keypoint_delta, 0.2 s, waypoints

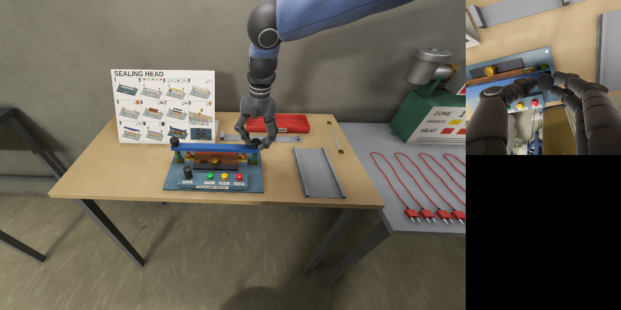R 76 449 541, 0 100 0, 95 0 -32, 28, tips 0 -24 176, 15 26 177, -15 25 177. Base. Head -4 43. Camera 573, 0 69 72, 100 0 0

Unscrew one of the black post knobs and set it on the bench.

R500500501515499514486499484t500500500i500499500m500501500 B500500501
